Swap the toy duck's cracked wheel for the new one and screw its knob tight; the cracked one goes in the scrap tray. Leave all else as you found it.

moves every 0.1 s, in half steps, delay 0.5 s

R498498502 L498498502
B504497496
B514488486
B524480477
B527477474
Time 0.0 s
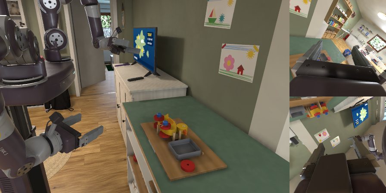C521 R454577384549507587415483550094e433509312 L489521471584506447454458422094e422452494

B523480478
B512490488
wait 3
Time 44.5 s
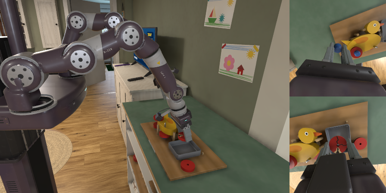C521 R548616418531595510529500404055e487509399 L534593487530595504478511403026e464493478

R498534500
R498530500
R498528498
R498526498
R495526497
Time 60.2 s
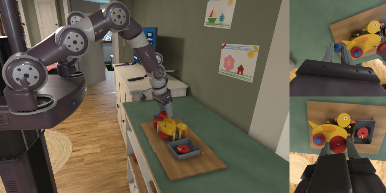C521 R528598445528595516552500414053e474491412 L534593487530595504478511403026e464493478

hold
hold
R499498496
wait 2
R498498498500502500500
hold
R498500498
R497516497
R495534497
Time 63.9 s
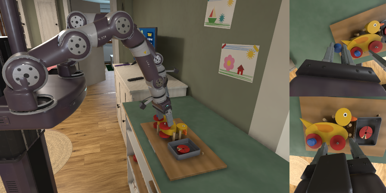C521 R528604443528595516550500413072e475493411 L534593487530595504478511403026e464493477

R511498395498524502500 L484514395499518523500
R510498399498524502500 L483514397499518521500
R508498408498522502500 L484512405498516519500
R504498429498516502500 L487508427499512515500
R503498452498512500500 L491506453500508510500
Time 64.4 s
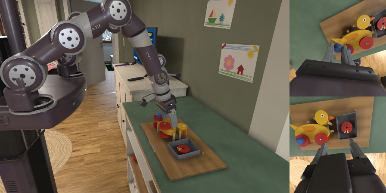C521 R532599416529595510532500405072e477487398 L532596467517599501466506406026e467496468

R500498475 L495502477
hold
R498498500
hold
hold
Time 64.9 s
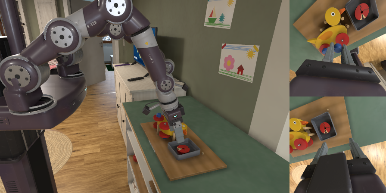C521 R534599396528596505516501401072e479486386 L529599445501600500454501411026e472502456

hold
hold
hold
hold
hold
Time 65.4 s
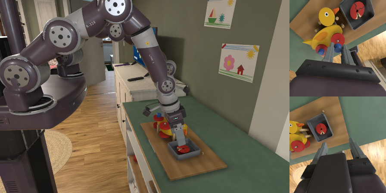C521 R534598394529596504514500401072e479486386 L528600443500600500453500412026e472502456

R498498502
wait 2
R496498501
hold
L498500500
L498514500
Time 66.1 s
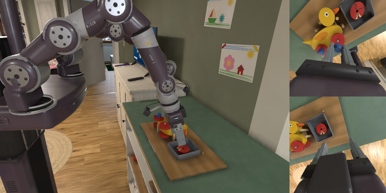C521 R534599394529596504514500401072e479486386 L528600443500600500453500412026e472502456

L498530500
L498534500
L498530500
L498522500
L496518501
L498516500
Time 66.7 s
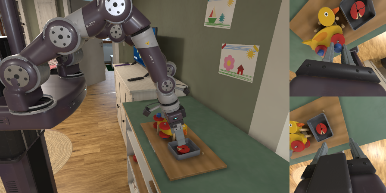C521 R534598394529596504514500401072e479486386 L528603443500600500453500412026e473505456

L498516500
L498510500
hold
hold
hold
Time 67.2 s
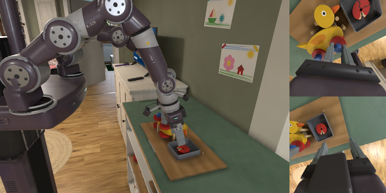C521 R534598394529596504514500401072e479486386 L528610443500600500453500412026e475510455

L498502500500546500500
L498502500500592500500
L498502500500606500500
L498502500500608500500
L498500500498610500500
L498500500498610500500
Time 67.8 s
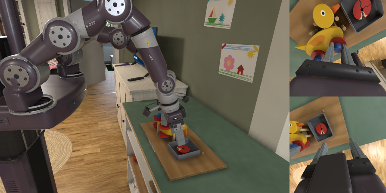C521 R534599394529596504514500401072e479486386 L528611443500600500441500419026e475510455

L498500500500610500500
L498500500500608500500
L498500500498608502500
L498500500498610502500
L498500500500608500500
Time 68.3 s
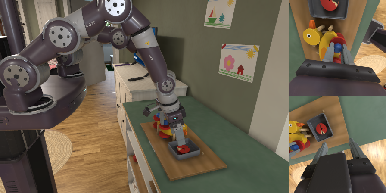C521 R534599394529596504514500401072e479486386 L528611443500600500400500498026e475510455

L498500500500608500500
L498500500500608502500
L498500500498608500500
L498500500498608500500
L498500500500608500500
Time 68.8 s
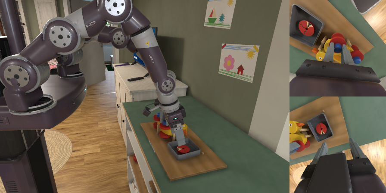C521 R534598394529596504514500401072e479486386 L528611443500600500447500585026e475510455

L498500500500608500500
L498500500500606500500
L498500500498608500500
L498500500498608502500
L498500500500606500500
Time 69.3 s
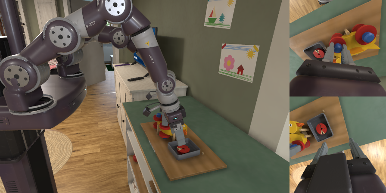C521 R534599394529596504514500401072e479486386 L528611443500600500546500589026e475510455

Re502502500 L498500500500608500500e498510500
L498500500500608502500
L498500500498608500500
L498500500498608500500
L498500500500606500500
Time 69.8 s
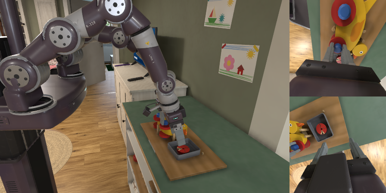C521 R534599394529596504514500401072e479486386 L528611443500600500600500497026e476509455

L498500500500598500500
L498500500500586500500
L496500501500558500500
L496500501500528502512
L496500501500510502500
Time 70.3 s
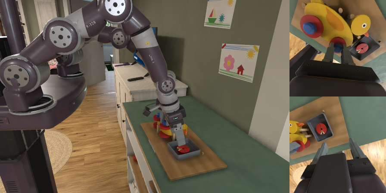C521 R534599394529596504514500401072e479486386 L528611443500600500549500413026e475510455

L498498500
hold
L498498500500492500500
L498498500500454498500
L498498500500414498500
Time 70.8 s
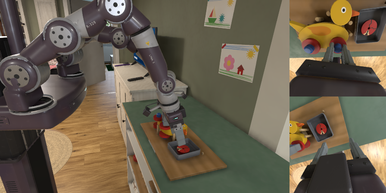C521 R534599394529596504514500401072e479486386 L528612443500600500504500400038e475510455

L498498500500396500500
L498498500502394500500
L498498500502394500500
R498498500 L498498500500392500500
L498498500500392500500
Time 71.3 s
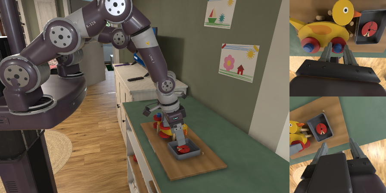C521 R534599394529596504514500401072e479486386 L528612443500600500538500407038e475510455

L498498500502392500500
L498498500502394500500
L498498500502394500500
L498498500500392500500
L498498500500392498500
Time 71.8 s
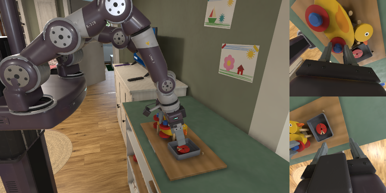C521 R534599394529596504514500401072e479486386 L528612443500600500597500474038e476510455

Re502502498 L498498500502394500500e496508501
L496498501502394500500
L496498501500392500500
L498498500500392500500
L498498500500394500500
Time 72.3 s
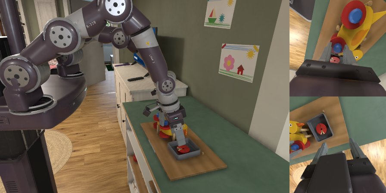C521 R534599394529596504514500401072e479486386 L528612443500600500564500577038e476510455

L498498500502394498500
L498498500502392500500
L496498501500394500500
L496498501500394498500
L498498500502392498500
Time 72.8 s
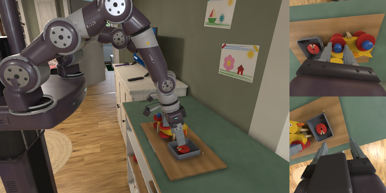C521 R534599394529596504514500401072e479486386 L528612443500600500468500595038e475510455

L498498500502392500500
L498498500500394500500
L498500500500394498500
L498498500502392498500
L498498500502392500500
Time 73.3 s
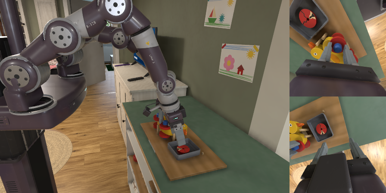C521 R534599394529596504514500401072e479486386 L528612443500600500405500531038e475510455

L498498500500402500500
L498498500500438500500
hold
hold
L498498500500500498462
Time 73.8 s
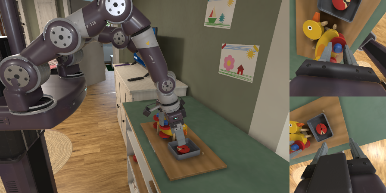C521 R534598394529596504514500401072e479486386 L528612443500600500431500427038e476510455

hold
hold
hold
hold
hold
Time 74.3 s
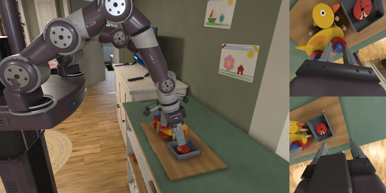C521 R534599394529596504514500401072e479486386 L528612443500600500454500411026e476510455

L498498500500546500500
L498498500500592500500
L498498500500608500500
L498498500498606500500
Re502502500 L498498500498608500500e498510502
L498498500500608500500
L496498501500608500500
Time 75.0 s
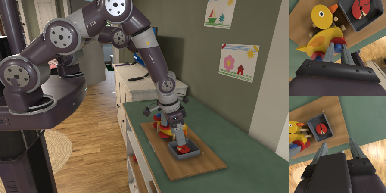C521 R534599394529596504514500401072e479486386 L528612443500600500434500425025e476510455

L496498501498608502500
L498498500498608502500
L498498500498608500500
L498498500500608500500
L498498500500608500500
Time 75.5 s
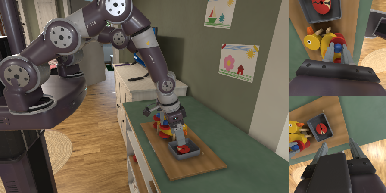C521 R534599394529596504514500401072e479486386 L528612443501600500402501518025e475510455

L498498500500608500500
L498498502500606502500
L498498500500608502500
L498498500500608500500
L496498501500608500500
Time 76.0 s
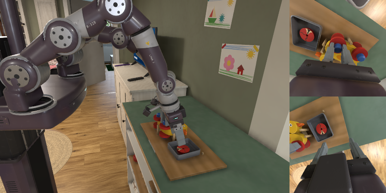C521 R534599394529596504514500401072e479486386 L528612443500600500465500594025e475510455

L496498501498608500500
L498498500498608502500
L498498500500608502500
L498498500500606500500
L498498500498608500500
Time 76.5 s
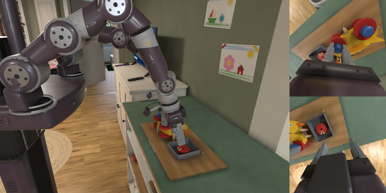C521 R534599394529596504514500401072e479486386 L528612443500600500563500578025e475510455

Re502502498 L498498500498608500500e498510502
L496500501500608500500
L496500501500606500500
L498498500500606500500
L498498500500598502500
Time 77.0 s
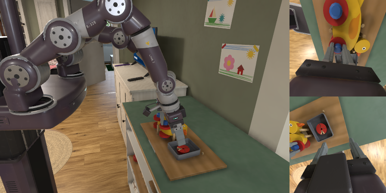C521 R534599394529596504514500401072e479486386 L528612443500600500597500476025e476510455

L498498500500586502500
L498498500500558500500
L498498500500528500512
L498498500500510500500
hold
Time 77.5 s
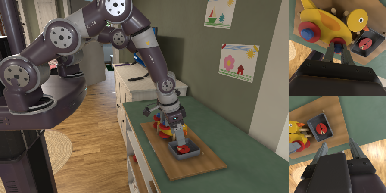C521 R534599394529596504514500401072e479486386 L528612443500600500540500408025e475510455

hold
L496498501500492500500
L496498501500454500500
L498498500500414500500
L498498500502396500500
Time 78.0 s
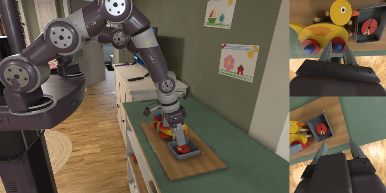C521 R534599394529596504514500401072e479486386 L528612443500600500504500400037e475510455

L498498500502394500500
L498498500502392500500
L498498500502392500500
L496498501500392500500
L496498501500394498500
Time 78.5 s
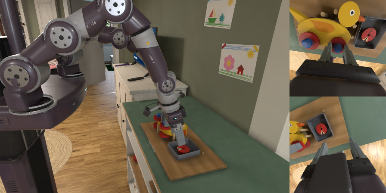C521 R534599394529596504514500401072e479486386 L528612443500600500555500417037e475510455

L498498500502394498500
L498498500502392500500
L498498500500392500500
L498498500500394500500
L498498500500394500500
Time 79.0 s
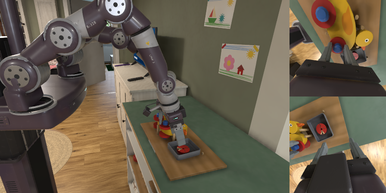C521 R534599394529596504514500401072e479486386 L528612443500600500600500495037e475510455

L498498500500392500500
Re502502500 L498498500502394500500e498510500
L498498500502392500500
L498498500500394500500
L496498501500394500500
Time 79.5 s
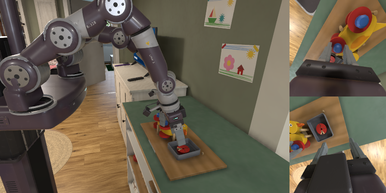C521 R534599394529596504514500401072e479486386 L528612443500600500556500583037e476510455

L496498501502392498500
L498498500502392498500
L498498500500394500500
L498498500500394500500
L498498500502392500500
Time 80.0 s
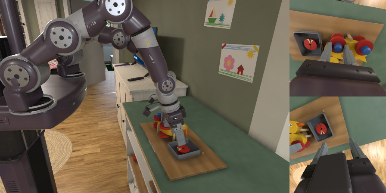C521 R534599394529596504514500401072e479486386 L528612443499600500458500591037e475511455

L498498500502392500500
L498498500502392498500
L496498501502394498500
L496498501500392498500
L498498500500400500500
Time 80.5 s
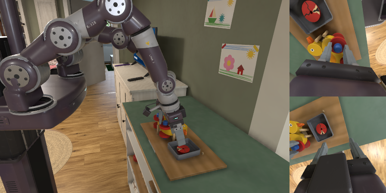C521 R534599394529596504514500401072e479486386 L528612443499600500400499501037e476510455

L498498500500438500500
hold
hold
L498498500500500500462
hold
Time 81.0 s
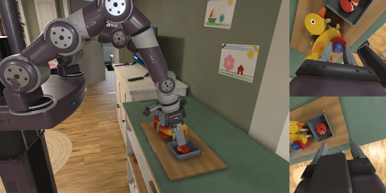C521 R534598394529596504514500401072e479486386 L528612443500600500446500416037e476510455

hold
hold
hold
hold
L498500500500546500500
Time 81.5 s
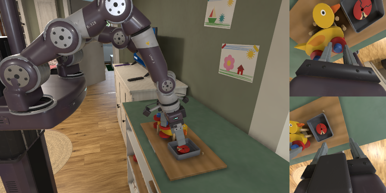C521 R534599394529596504514500401072e479486386 L528612443500600500454499411026e476510455

L498500500500592500500
L498500500500608500500
L498500500498608500500
L498500500498608500500
L498500500498608500500
Re502502498 L498500500498608500500e498510502
L498500500498608500500
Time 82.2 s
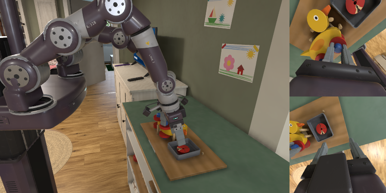C521 R534598394529596504514500401072e479486386 L528612443500600500420500440025e476510455

L498500500500608500500
L498500500500608502500
L498500500498608502500
L498500500498608500500
L498500500500606500500
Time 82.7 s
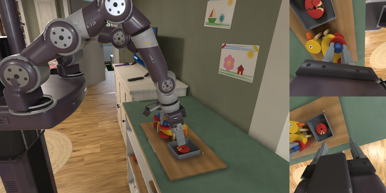C521 R534598394529596504514500401072e479486386 L528612443500600500407500538025e475510455

L498500500500608500500
L498500500498608500500
L498500500498608500500
L498500500500608500500
L498500500500608502500
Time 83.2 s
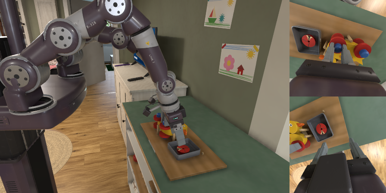C521 R534599394529596504514500401072e479486386 L528612443500600500485500599025e475510455

L498500500498608502500
L498500500498608500500
L498500500498608500500
L498500502498608502500
L498500502500608502500
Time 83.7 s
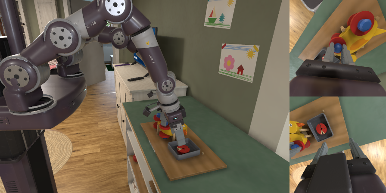C521 R534598394529596504514500401072e479486386 L528612443501600500577499564025e476510455

Re502502500 L498500500500608500500e498510500
L498500500498608500500
L498500500500606502500
L498500500500598502500
L498500500500586500500
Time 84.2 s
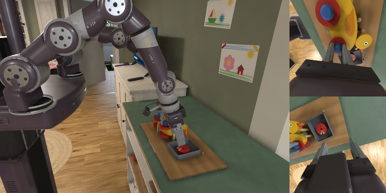C521 R534598394529596504514500401072e479486386 L528612443500600500594500466025e476510455

L498500500500558500500
L498498500500528500512
L498498500500510500500
hold
hold
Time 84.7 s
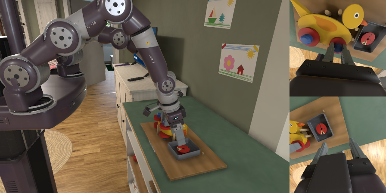C521 R534598394529596504514500401072e479486386 L528612443500600500525500403025e475510455

L498498500500492500500
L498498500500456500500
L498498500502416500500
L498498500502398500500
L496498501502396500500
